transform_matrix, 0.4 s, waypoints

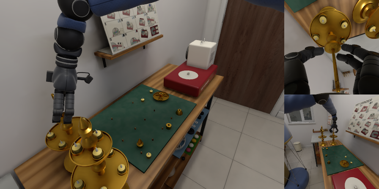R 882 21 1026, 10 40 -91, -87 47 11, 41, tips 0 -33 160, 15 36 162, -15 25 158. Base. Camera 421 186 1373, 47 -67 -57, -84 -55 -5
matrix: -0.473 -0.875 0.104 0.882 -0.787 0.473 0.396 0.021 -0.396 0.105 -0.912 1.026; gripper: 0.041; thumb: 0.000 -0.033 0.160; index: 0.015 0.036 0.162; middle: -0.015 0.025 0.158
base: 0.000 0.000 0.000

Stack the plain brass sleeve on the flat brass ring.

matrix: -0.473 -0.875 0.104 0.881 -0.787 0.472 0.397 0.021 -0.397 0.105 -0.912 1.026; gripper: 0.049; thumb: 0.000 -0.037 0.159; index: 0.015 0.035 0.160; middle: -0.015 0.034 0.160
